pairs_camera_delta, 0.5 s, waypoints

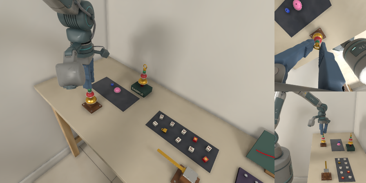R -193 -26 555, -10 76 64, -1 65 -76, 19. Camera 503, 10 -74 -66

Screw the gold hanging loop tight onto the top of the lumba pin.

position x=-1 y=+3 z=+4 rotation rx=+0.1 ry=+0.0 rz=+0.0 grip=-5
